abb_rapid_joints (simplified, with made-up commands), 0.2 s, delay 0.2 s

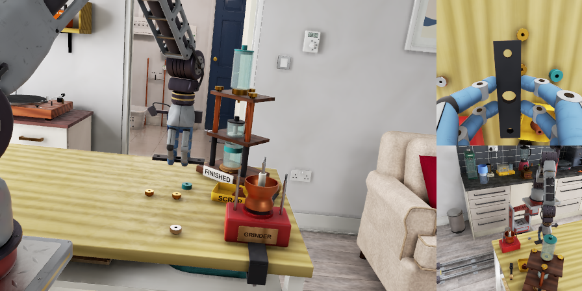R joints 23 41 94 0 44 -23, 784 -238 131, 1 0 -100, 100 -1 1, 24, tips 19 -20 146, 18 20 146, -18 20 146, -18 -20 146. Torso joints 507. Base. Camera -230 -342 454, 96 0 -26, 3 -100 10
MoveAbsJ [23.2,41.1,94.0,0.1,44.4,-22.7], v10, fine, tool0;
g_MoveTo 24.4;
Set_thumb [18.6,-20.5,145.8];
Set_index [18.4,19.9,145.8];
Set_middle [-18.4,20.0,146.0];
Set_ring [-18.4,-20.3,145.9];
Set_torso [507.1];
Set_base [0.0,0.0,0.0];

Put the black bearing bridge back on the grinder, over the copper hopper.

MoveAbsJ [29.7,37.2,95.0,-0.1,47.3,-29.3], v300, fine, tool0;
g_MoveTo 9.4;
Set_thumb [18.6,-5.9,140.4];
Set_index [18.4,-2.2,136.6];
Set_middle [-18.4,-2.4,136.9];
Set_ring [-18.4,2.3,136.7];
